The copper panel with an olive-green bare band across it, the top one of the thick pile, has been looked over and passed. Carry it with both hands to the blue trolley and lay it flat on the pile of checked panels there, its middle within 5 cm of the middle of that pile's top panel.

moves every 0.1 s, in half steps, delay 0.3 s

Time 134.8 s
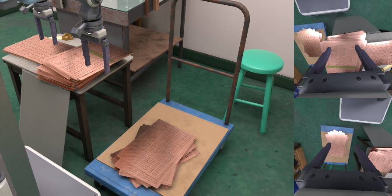C535 R457628482500600500418500557080e486503510 L390638562500600500418500557080e398502573

hold
R498502510500496500500 L500500506500504500500
R497506526500490500500 L501504518500512500500
R494512552500480500500 L503506534500524500500
R492516574500470500500 L503510546500536500500
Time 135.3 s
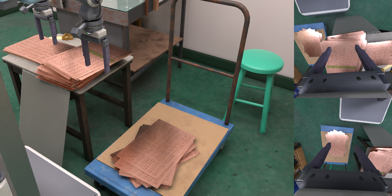C535 R457628483500600500418500557080e485503510 L390638562500600500418500558080e398502573

R489522596500460500500 L506512560500546500500
R485526616500452500500 L506516572500556500500
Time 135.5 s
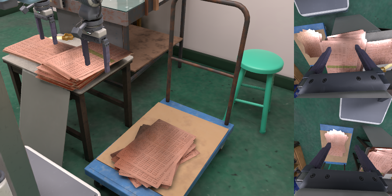C535 R456630488500600500414500551080e481502514 L391639566500600500424500565080e397502574

R484530629500446500500 L506518582500564500500
R484530633500444500500 L506518584500568500500
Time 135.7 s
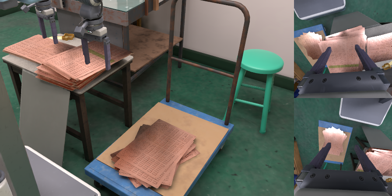C535 R455631495500600500409500542080e473501520 L391640570500600500431500573080e395503576

R484530631500444500500 L506518582500568500500
R486532626500442502500 L508516580500568500500
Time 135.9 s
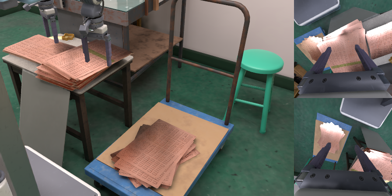C535 R454634506500600500404501527080e464500526 L392641577500600500447500585080e392504578

R486532622500442502500 L506518578500568500500
R488532620502442500500 L506518576500568500500
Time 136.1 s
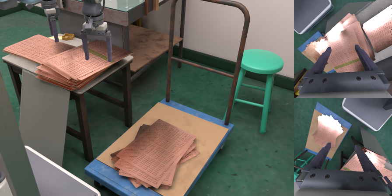C535 R452637518501600499400501509080e456500529 L392643584500600500466500594080e389506579

R485530618502444500500 L506518574500568498500
R485532614502444500500 L506518572502568500500
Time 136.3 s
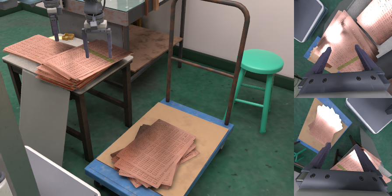C535 R451640529500600499400500491080e452503531 L393645591500600500486500599080e388509581

R487532610500444500500 L506518570502568500500
R489532608500444500500 L506518568502568500500
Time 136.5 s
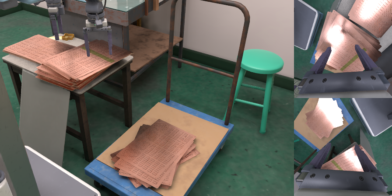C535 R450643540500600500404500473080e448506533 L393646598500600499508501600080e386512582

R489528598500448500500 L506516562500564500500
R490526584502454500500 L506514552500556500500
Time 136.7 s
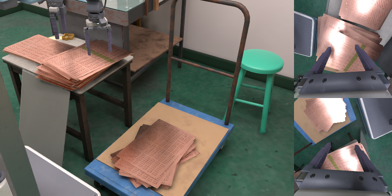C535 R448646550500600500410500457080e445510534 L394648605500600500528500596080e384515582

R492520566502464500500 L503510542500544500500
R495516550502472500500 L501508530500532500500
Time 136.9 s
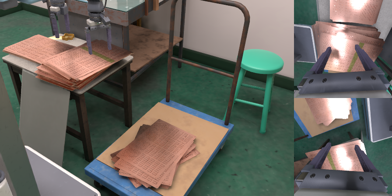C535 R447648559500600499419499442080e443516535 L394650611500600500548500588080e383519583

R497508532502482500500 L501506520500522500500
hold
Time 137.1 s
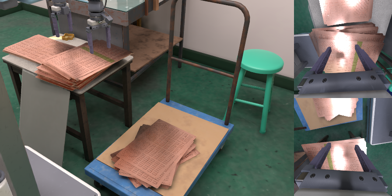C535 R447650566500600499427500432080e441520535 L395651615500600500560500580080e382522583

hold
R500500500500500500500
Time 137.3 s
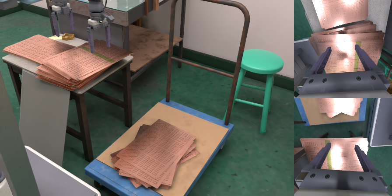C535 R446652569500600500431500427080e440523535 L395651617500600500567501575080e382524583

hold
hold
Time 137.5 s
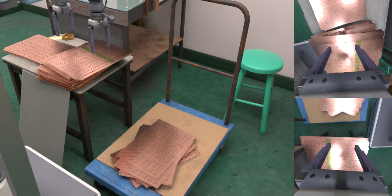C535 R446652570500600500432500426080e440523535 L395652617500600500568500573080e381524583

hold
R500506500 L500504500
R500518500e500518500 L500518500e500516500
R500536500e500536500 L500536500e500536500
R500552500e500552500 L500554500e500552500
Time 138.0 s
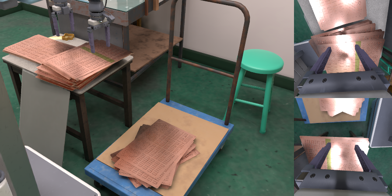C535 R446652570500600500432500426080e440524535 L395652617500600500568500573080e381524583

R500562500e500562500 L502562500e500560500
R500564500e500566498 L500564500e500564500
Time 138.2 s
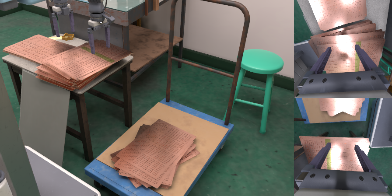C535 R446655570500600500432500426080e440527535 L395655617500600500568500573080e381527583

R500560500e500560500 L500558500e500558500
R500550500e500552500 L500550500e500550500
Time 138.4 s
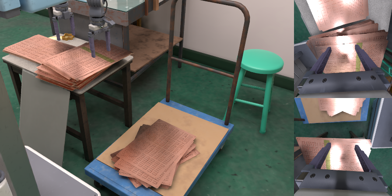C535 R446660570500600500432500426080e440532535 L395660617500600500568500573080e381533583

R500540500e500540500 L500540500e500538500
R500524500e500524502 L500526500e500524500
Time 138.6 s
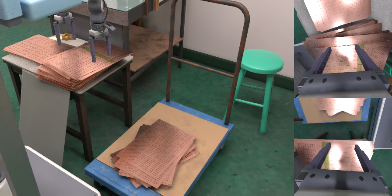C535 R446667570500600500432500426080e440538535 L395667617500600500568500573080e381539583

hold
hold
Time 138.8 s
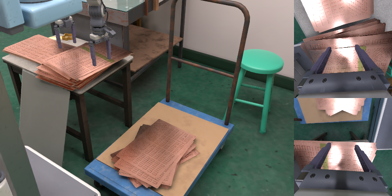C535 R446670570500600500432500426080e440542535 L395670617500600500568500573080e381543583

R500500500
hold
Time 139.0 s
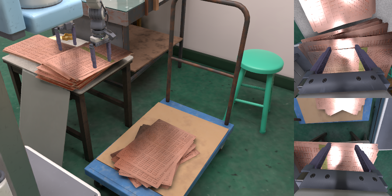C535 R446671570500600500432500426080e440543535 L395671617500600500568500573080e381544583

hold
hold
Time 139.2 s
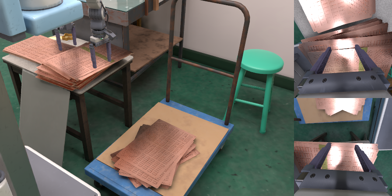C535 R446671570500600500432500426080e440543535 L395671617500600500568500573080e381544583

R500504500 L502504500
R502508502 L504508500
R502512502 L504512500
R504514502 L504512500
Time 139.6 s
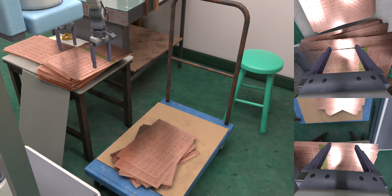C535 R446672570500600500432500426080e440543535 L395671617500600500568500574080e381544583

R502514502 L504512502
R502512502 L504512502
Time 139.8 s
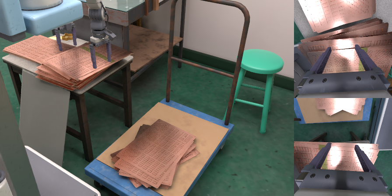C535 R446672570500600500432500426080e440545535 L395672617500600500568500573080e382545583

R500514500 L502514500
R500514500 L500514500
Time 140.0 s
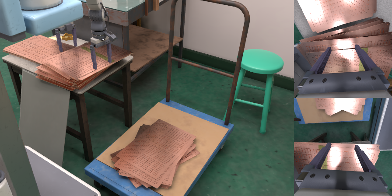C535 R447674570500600500432500426080e441546535 L396673617500600500568500573080e382547583

R500512500 L500512500
R500510500 L498512500
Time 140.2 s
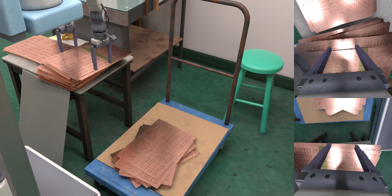C535 R447675570500600500432500426080e441548535 L396675617500600500568501573080e382548583

R500510500 L500510500
R500510500 L500508500
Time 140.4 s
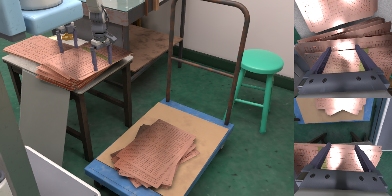C535 R447676571500600500432500426080e441549534 L396676617500600500568500573080e382549582

R500508500 L500506500
R500500500 L500498500
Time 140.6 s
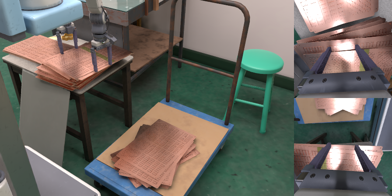C535 R447677571500600500432500426080e441550534 L396677617500600500568500573080e382551582

R500498500
hold
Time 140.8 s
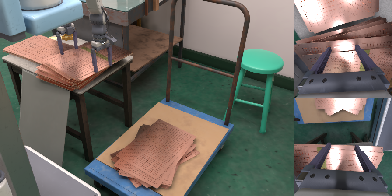C535 R447677571500600500432500426080e441550534 L396678617500600500568500573080e382551582

hold
L500500500
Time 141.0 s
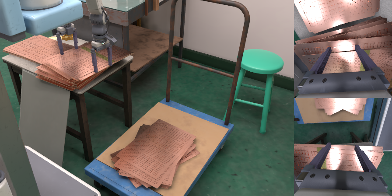C535 R447677571500600500432500426080e441550534 L396677617500600500568500573080e382551582

hold
hold
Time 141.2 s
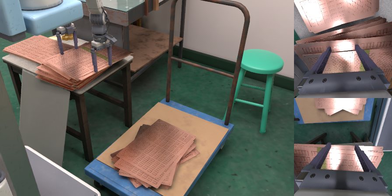C535 R447677571500600500432500426080e441550534 L396677617500600500568500573080e382551582

R498500502 L502502498
R494500504 L506504496502498498500
R492500508 L508504492
R490500508 L510502492
R492500508 L510500492
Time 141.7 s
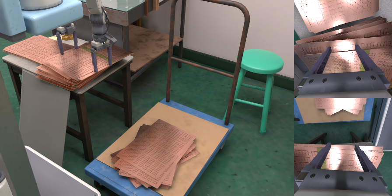C535 R446677571500600500432500426080e440550534 L396678617500600500567500574080e382551582

L510498492
R494496506 L510494490
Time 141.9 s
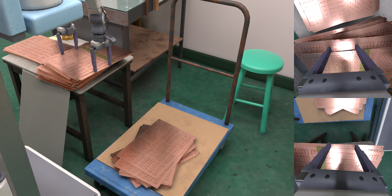C535 R446677571500600499432500426080e440550534 L397678617500600501567499574080e382551582

R496494504 L512490488498500500500
R504494498 L519488481
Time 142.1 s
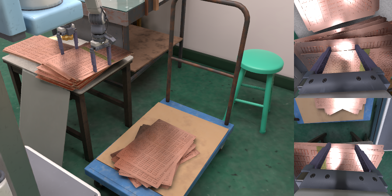C535 R446677571501600499432500427080e439551534 L397678617500600501567499574080e383550582

R512494494 L525492477
R518496489504498502500 L531496471
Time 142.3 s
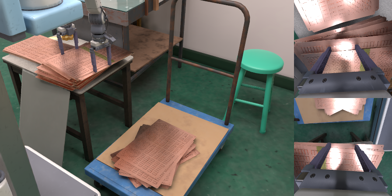C535 R446677571501600499432500427080e439550534 L397677616500600502568499574080e383550582

R516498492 L529498473
R508504498 L521500479
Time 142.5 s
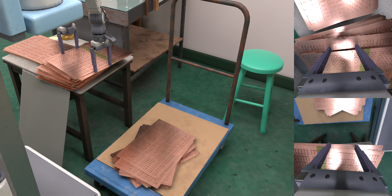C535 R447677569501600498432499427080e441549534 L399676615499600502568499573080e385548581

R500508504 L514500488
R494510508
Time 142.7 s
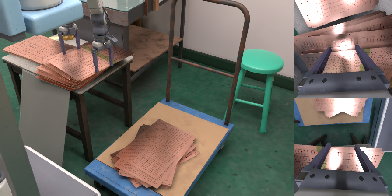C535 R450677568501600498432499427080e442549534 L401676613499600501568500573080e386548581

R494512508
hold
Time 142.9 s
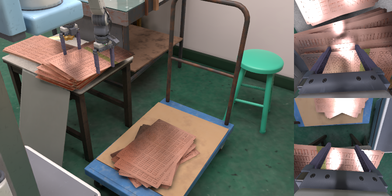C535 R450677567501600499432500427080e443549534 L401676612499600502568499573080e387548580

R492504510 L508500492496498496500
R490492512506498506500 L510502490494498494500
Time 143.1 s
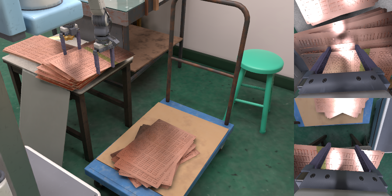C535 R450678567501600499432500427080e443550534 L402676612499600502568499573080e387548580

R488480514508498508500 L512498488490498490500
R488468514510498512500 L512486488486498486500
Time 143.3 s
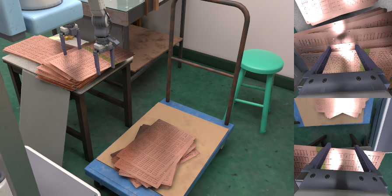C535 R450679567501600499432500427080e443550534 L402676612499600501568499573080e387548580

R488458516512498514500 L512472490483498482500
R491456518514498512500 L514466490483498482500
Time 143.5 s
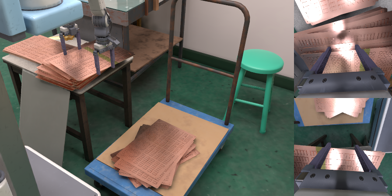C535 R450678567499600500432500427080e444549534 L402676612501600499568500573080e386548581

R490464516512498510500 L514470488488498486500
R490476514 L512480486492498490500
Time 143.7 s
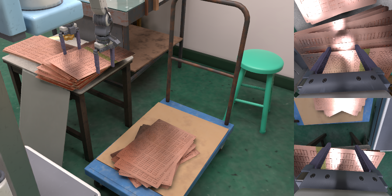C535 R450675567496600503432499427080e445545534 L402674612505600495568500573080e384547582

R490486514
hold
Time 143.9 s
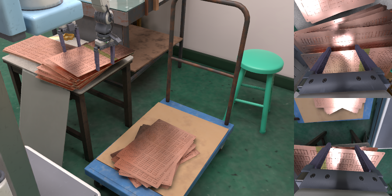C535 R450671567493600506431500427080e447541534 L402670613510599492568499573080e382544583

hold
R504494508504494502500 L521500477496496496500
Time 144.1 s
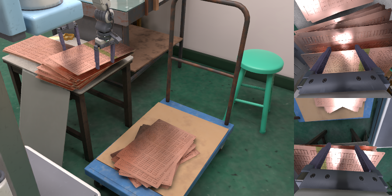C535 R450671567493600506431500427080e447540534 L402670612510599492568499573080e381543583

R518494499 L533500465496494496500
R538494487504492502500 L551500450496492496500
R551496476504490504500 L562500436496490498500
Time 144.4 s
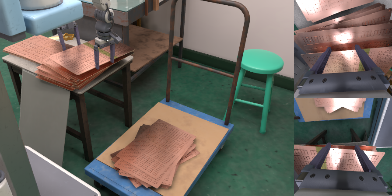C535 R450671567493600506431500427080e447540534 L402670612510599492568499573080e382543583

R569496464504488504500 L578502422496488498500
R583496454502486502500 L589502407494488496500
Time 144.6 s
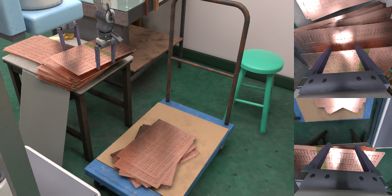C535 R453671565493600506432500426080e450539533 L404670610511599492567499574080e384542582

R590496447502486502500 L597500401494486496500
R594496445502486502500 L601498399496486496500
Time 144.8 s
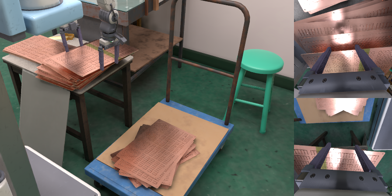C535 R459670562492600506434500425080e456539531 L409670605511599492565499576080e389541580

R594498443504486504500 L603498399496488496500
R592498443504486504500 L603500401496488496500
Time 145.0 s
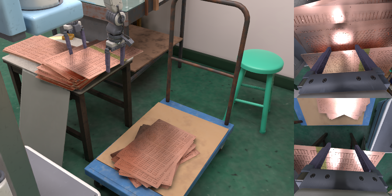C535 R467670556493600506437500422080e463538528 L416670598511599492563499578080e395539577

R592498443502488504500 L603498401496488496500
R590498441502488504500 L603498401494488496500
